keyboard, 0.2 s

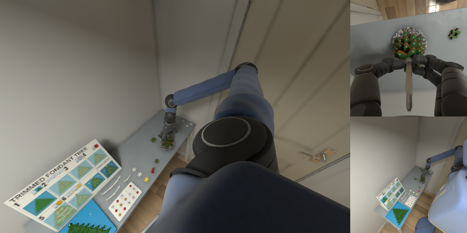R -65 771 598, -13 98 12, -70 0 -71, 17, tips 0 -20 158, 15 19 159, -15 20 161. Base. Head -55 43. Camera 900, 0 68 73, 100 0 0

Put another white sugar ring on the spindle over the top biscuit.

> r3 x14 thumb 0 -3 2 index 0 3 2 middle 0 2 1
